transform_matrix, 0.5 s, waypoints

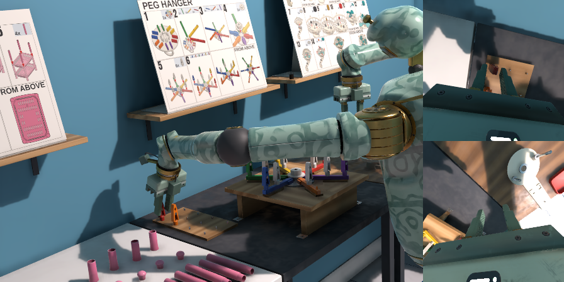R 468 -263 190, 1 -1 -100, -54 -84 0, 40. L 727 372 45, 34 -2 -94, -3 -100 1, 28. Base. Camera -442 1325 610, 68 -69 -24, -72 -69 -9
right matrix: 0.842 -0.539 0.010 0.468 -0.539 -0.842 -0.008 -0.263 0.013 0.001 -1.000 0.190; gripper: 0.040
left matrix: 0.939 -0.028 0.342 0.727 -0.022 -1.000 -0.021 0.372 0.342 0.013 -0.940 0.045; gripper: 0.028
base: 0.000 0.000 0.000

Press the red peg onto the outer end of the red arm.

left matrix: 0.934 -0.028 0.356 0.733 -0.024 -1.000 -0.016 0.372 0.356 0.006 -0.934 0.024
